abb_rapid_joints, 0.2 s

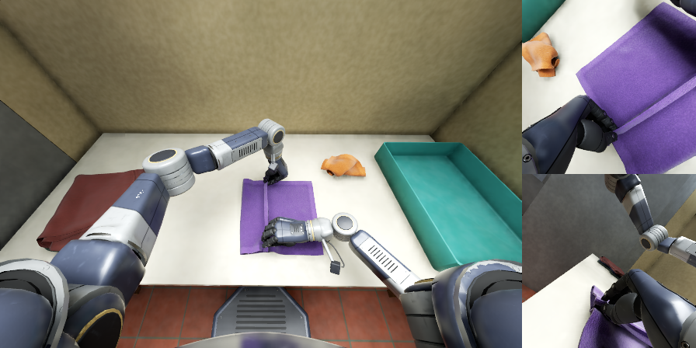R joints 94 38 -124 105 107 -57 -89, 285 -20 34, 0 60 -80, 0 80 60, 0, tips 16 39 125, 22 54 127, 4 50 127, -12 47 122, -28 50 110. L joints -3 73 -82 47 78 -78 -40, 530 -31 35, 0 48 -88, 0 88 48, 0, tips 14 -36 125, 21 -51 126, 3 -51 125, -12 -48 122, -28 -49 109. Torso joints 564. Base. Head 0 52. Camera 109 -1 619, 62 0 -79, 0 -100 0
T_ROB_R: MoveAbsJ [94.3,37.9,-124.1,104.5,107.0,-57.5,-89.3], vmax, fine, tool0;
T_ROB_R: g_MoveTo 0.0;
T_ROB_R: Set_thumb [16.3,39.3,124.7];
T_ROB_R: Set_index [22.0,53.6,126.5];
T_ROB_R: Set_middle [4.4,50.5,127.3];
T_ROB_R: Set_ring [-12.3,47.3,121.9];
T_ROB_R: Set_little [-27.9,49.7,109.5];
T_ROB_L: MoveAbsJ [-3.3,73.3,-82.2,47.4,78.0,-78.0,-40.4], vmax, fine, tool0;
T_ROB_L: g_MoveTo 0.0;
T_ROB_L: Set_thumb [14.1,-36.3,124.9];
T_ROB_L: Set_index [21.0,-50.5,125.7];
T_ROB_L: Set_middle [3.0,-51.3,125.2];
T_ROB_L: Set_ring [-12.2,-47.5,121.6];
T_ROB_L: Set_little [-27.7,-49.2,109.1];
Set_torso [564.2];
Set_base [0.0,0.0,0.0];
Set_head [0.1,51.7];

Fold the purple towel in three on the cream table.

T_ROB_R: MoveAbsJ [94.4,37.9,-124.2,104.6,107.0,-57.5,-89.2], vmax, fine, tool0;
T_ROB_R: g_MoveTo 2.5;
T_ROB_R: Set_thumb [15.3,30.3,123.7];
T_ROB_R: Set_index [21.0,64.6,125.5];
T_ROB_R: Set_middle [4.4,66.5,125.3];
T_ROB_R: Set_ring [-12.3,64.3,122.9];
T_ROB_R: Set_little [-29.9,68.8,110.5];
T_ROB_L: MoveAbsJ [-3.5,73.4,-82.2,47.3,77.9,-78.0,-40.4], vmax, fine, tool0;
T_ROB_L: g_MoveTo 1.8;
T_ROB_L: Set_thumb [15.1,-31.3,123.9];
T_ROB_L: Set_index [21.0,-64.5,125.7];
T_ROB_L: Set_middle [4.0,-63.2,125.2];
T_ROB_L: Set_ring [-13.2,-71.5,123.6];
T_ROB_L: Set_little [-28.7,-68.2,110.1];
Set_base [0.2,0.0,0.0];
